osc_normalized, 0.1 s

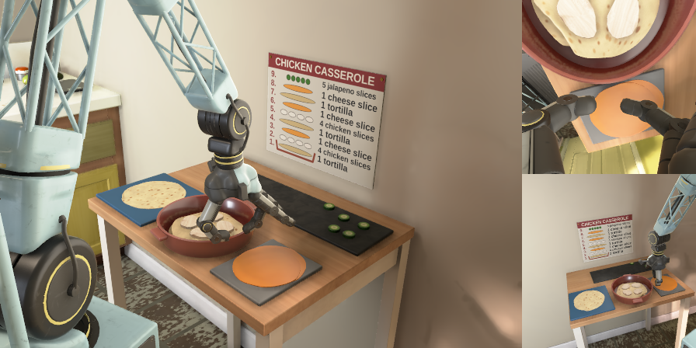R 543 -30 929, 8 -4 -100, 83 -55 9, 32, tips 0 -29 158, 30 123 158, 0 26 160, -30 121 160. Base. Camera -273 -534 1496, 80 44 -40, 49 -87 2

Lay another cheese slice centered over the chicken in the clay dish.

[-0.078, -0.089, -0.014, -0.005, -0.002, 0.149, 0.62, 0.000, -0.003, 0.008, 0.000, 0.022, -0.013, 0.000, 0.020, 0.014, 0.000, 0.007, -0.009, 0.000, 0.000, 0.000]
